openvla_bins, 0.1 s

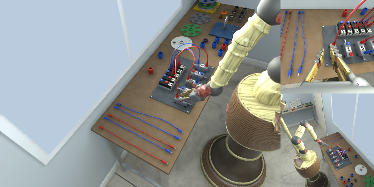R 260 26 1265, -36 19 91, 58 -72 38, 23. Base. Camera 2012, -11 -62 -78

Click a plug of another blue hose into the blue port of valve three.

126 133 123 121 140 124 45 128 128 128
